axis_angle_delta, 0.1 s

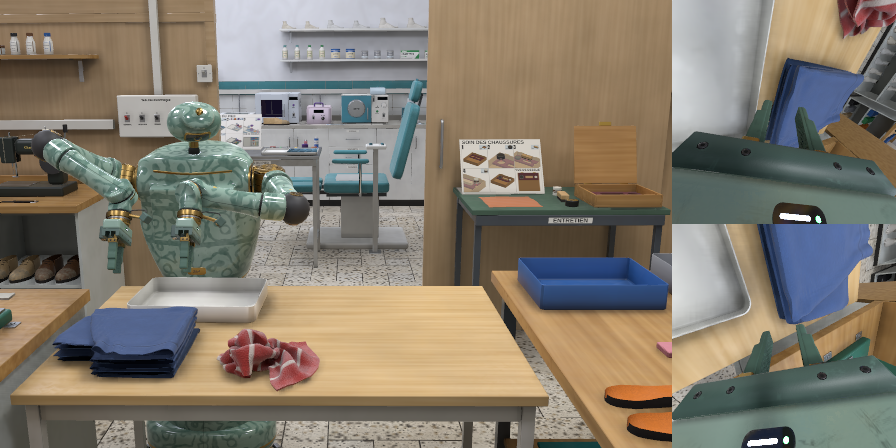R 547 -128 960, 50 2 -87, 86 1 50, 34. L 540 65 961, 50 -1 -87, 87 2 50, 34. Base. Camera 2307 535 1490, -97 -3 -23, -3 100 -1

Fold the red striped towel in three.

right position: 0.0 0.0 0.0
left position: 0.0 0.0 0.0
base: 0.0 0.7 0.0
